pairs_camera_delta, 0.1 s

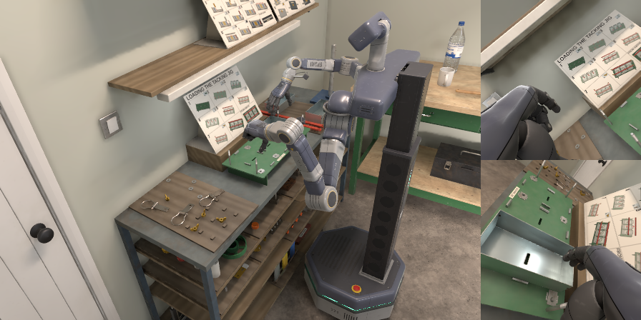R 216 -266 1898, 8 82 56, -73 43 -53, 96, tips 15 -18 120, 21 112 121, 4 112 122, -12 112 119, -28 110 99. L 50 -73 1374, -25 53 81, 61 74 -29, 51, tips 15 -2 124, 14 -92 125, 6 -44 74, -10 -40 66, -21 -39 59. Base. Camera 1038, -7 -82 -57

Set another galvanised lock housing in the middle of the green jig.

R: position x=+2 y=-22 z=+43 rotation rx=+1.2 ry=+10.0 rz=+7.4 thumb thumb_x=+0 thumb_y=+0 thumb_z=+0 index index_x=+0 index_y=+0 index_z=+0 middle middle_x=+0 middle_y=-1 middle_z=+0 ring ring_x=+0 ring_y=+0 ring_z=+0 little little_x=+0 little_y=+0 little_z=+0 | L: position x=+0 y=+0 z=+0 thumb thumb_x=+0 thumb_y=+0 thumb_z=+0 index index_x=+0 index_y=+0 index_z=+0 middle middle_x=+0 middle_y=+0 middle_z=+0 ring ring_x=+0 ring_y=+0 ring_z=-1 little little_x=+0 little_y=-1 little_z=+0 | base forward=+0 left=+0 turn_left=+0.0
